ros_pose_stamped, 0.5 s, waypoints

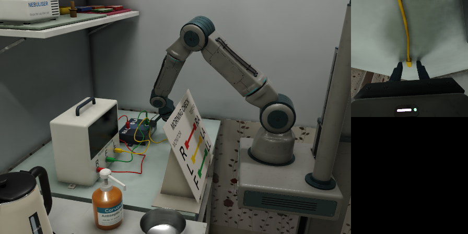R 432 -252 23, -36 -41 -84, 75 -66 0, 38. Base. Camera 217 1084 645, 16 -91 -38, -98 -19 2
pose: {position: {x: 0.4316, y: -0.2523, z: 0.0225}, orientation: {x: 0.872, y: 0.398, z: -0.261, w: 0.117}}
gripper: {position: 0.0377}
base: {forward: 0.0000, left: 0.0000, turn_left: 0.000}

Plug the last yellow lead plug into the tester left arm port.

pose: {position: {x: 0.4313, y: -0.2530, z: 0.0185}, orientation: {x: 0.872, y: 0.398, z: -0.260, w: 0.117}}
gripper: {position: 0.0000}
